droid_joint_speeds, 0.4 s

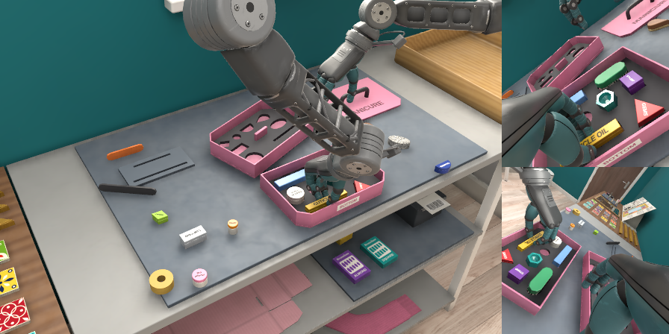R joints -21 10 -59 111 8 -62 -38, 99 132 887, 0 0 -100, -2 100 0, 73, tips 15 3 124, 24 91 126, 6 91 125, -10 40 66. L joints -45 59 -68 104 -76 -61 131, -77 284 796, -5 -1 -100, -100 0 5, 10, tips 15 -34 124, 23 -60 125, 7 -60 125, -10 -42 56. Torso joints 533. Base. Camera -688 843 1560, 66 -40 -64, -52 -86 0

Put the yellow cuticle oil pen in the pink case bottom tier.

[0.00, 0.00, 0.00, 0.00, 0.00, 0.00, 0.00, 0.24, 0.000, 0.000, 0.000, 0.000, 0.000, 0.000, 0.000, 0.000, 0.000, 0.000, 0.000, 0.000, 0.00, 0.00, 0.00, -0.01, 0.00, 0.00, 0.00, 0.82, -0.001, 0.035, 0.008, 0.003, -0.024, 0.006, 0.001, -0.022, 0.006, 0.000, 0.001, 0.000, 0.000, 0.000, 0.000, 0.000]
